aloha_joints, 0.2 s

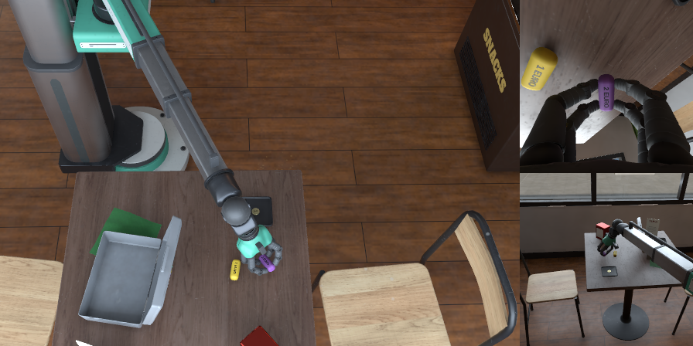R joints 65 194 246 15 -72 -100, 523 -878 39, 35 -18 -92, 81 56 20, 17, tips 18 -16 146, 18 17 146, -18 17 146, -18 -17 145. Torso joints 675. Camera 419 -1543 1612, 5 52 -85, 100 -4 4
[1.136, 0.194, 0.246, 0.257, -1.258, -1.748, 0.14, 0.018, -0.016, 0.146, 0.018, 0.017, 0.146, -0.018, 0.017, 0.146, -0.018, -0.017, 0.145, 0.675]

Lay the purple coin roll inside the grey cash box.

[1.178, 0.169, 0.220, 0.438, -1.108, -1.829, 0.02, 0.018, 0.008, 0.134, 0.018, -0.019, 0.125, -0.018, -0.018, 0.126, -0.018, 0.016, 0.127, 0.675]
